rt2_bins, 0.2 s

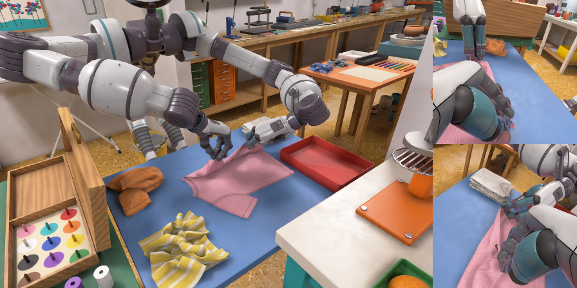R 711 -72 92, -11 1 -99, 2 100 0, 0, tips 21 57 150, 29 68 153, 6 68 153. L 684 125 62, -65 -1 -76, 2 100 -3, 0, tips 19 -54 151, 32 -67 154, 6 -69 153. Base. Camera 1353 -464 585, -73 46 -51, 55 83 -5

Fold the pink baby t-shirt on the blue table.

0 116 128 135 128 132 128 255 128 128 128 128 128 128 128 128 128 122 129 130 128 144 128 255 128 128 128 128 128 128 128 128 128 128 128 128
